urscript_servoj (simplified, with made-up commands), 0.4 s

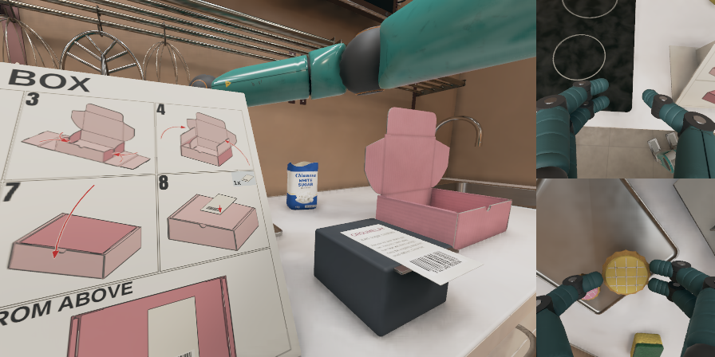R joints 94 61 -82 77 -79 84 96, 549 -277 975, -1 1 -100, -48 87 1, 49, tips 0 -33 136, 12 33 137, -12 32 137. L joints 132 112 -121 130 -93 45 -63, 441 328 1083, 61 -23 -76, -34 -94 1, 38, tips 0 28 145, 12 -27 146, -12 -27 147. Torso joints 481. Base. Head -46 8. Camera 173 -67 1096, 69 -71 -14, -72 -70 0
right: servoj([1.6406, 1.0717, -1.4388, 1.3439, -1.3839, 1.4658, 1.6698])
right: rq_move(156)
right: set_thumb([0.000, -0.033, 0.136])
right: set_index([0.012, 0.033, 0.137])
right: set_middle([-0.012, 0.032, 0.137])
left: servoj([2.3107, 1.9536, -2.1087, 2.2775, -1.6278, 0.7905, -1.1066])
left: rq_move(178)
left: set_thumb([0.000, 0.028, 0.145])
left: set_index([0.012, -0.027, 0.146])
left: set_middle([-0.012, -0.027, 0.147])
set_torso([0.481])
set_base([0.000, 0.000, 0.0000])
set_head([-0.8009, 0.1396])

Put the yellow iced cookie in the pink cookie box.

right: servoj([1.6671, 1.2340, -1.4172, 1.5149, -1.3510, 1.5091, 1.7972])
right: rq_move(186)
right: set_thumb([0.000, -0.030, 0.134])
right: set_index([0.012, 0.031, 0.135])
right: set_middle([-0.012, 0.030, 0.135])
left: servoj([2.3091, 1.9515, -2.1104, 2.2777, -1.6298, 0.7893, -1.1040])
left: set_index([0.012, -0.028, 0.146])
left: set_middle([-0.012, -0.028, 0.147])
